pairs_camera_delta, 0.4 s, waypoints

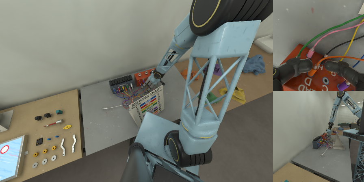R 164 -94 929, -3 19 98, -72 68 -16, 23, tips 0 -24 158, 30 122 159, 0 22 160, -30 123 158. Camera 866, 0 -46 -89

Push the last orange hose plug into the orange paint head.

position x=+2 y=-5 z=-33 rotation rx=-6.0 ry=+8.4 rz=+5.2 grip=-1 thumb thumb_x=+0 thumb_y=+0 thumb_z=+0 index index_x=+0 index_y=+4 index_z=-3 middle middle_x=+0 middle_y=+0 middle_z=+0 ring ring_x=+0 ring_y=+5 ring_z=-5
